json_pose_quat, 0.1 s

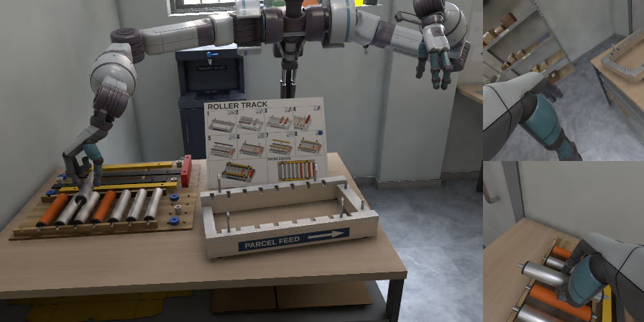R 738 -713 978, 28 14 -95, 2 -99 -14, 13, tips 21 35 153, 23 81 155, 9 56 79. L 525 378 1179, 0 0 -100, -100 0 0, 119, tips 21 14 152, 30 -130 154, 6 -130 154. Base. Camera 1812 -271 1512, -91 1 -42, 4 100 -5
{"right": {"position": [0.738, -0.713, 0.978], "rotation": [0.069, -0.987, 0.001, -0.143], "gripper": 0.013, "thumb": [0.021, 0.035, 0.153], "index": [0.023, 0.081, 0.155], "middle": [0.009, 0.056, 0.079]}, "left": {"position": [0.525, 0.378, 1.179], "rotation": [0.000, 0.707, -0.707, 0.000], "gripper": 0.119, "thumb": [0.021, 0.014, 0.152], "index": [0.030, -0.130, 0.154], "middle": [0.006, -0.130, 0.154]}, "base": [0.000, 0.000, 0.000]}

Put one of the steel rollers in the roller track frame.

{"right": {"position": [0.744, -0.658, 0.988], "rotation": [0.063, -0.988, -0.004, -0.138], "gripper": 0.000, "thumb": [0.023, 0.056, 0.147], "index": [0.026, 0.060, 0.148]}, "left": {"position": [0.524, 0.378, 1.180]}}
